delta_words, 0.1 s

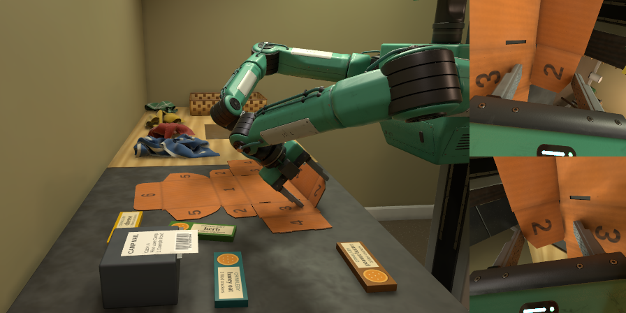R 125 337 1158, 72 68 13, -67 73 -15, 76. L 182 337 878, 72 68 15, 67 -73 14, 76. Base. Camera 382, 0 28 96, 100 0 0

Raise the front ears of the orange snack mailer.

R right 6 down 11 away 2 tipleft 2 open 14 L right 5 down 11 away 1 tipnear 1 tipleft 2 open 14 B500500500
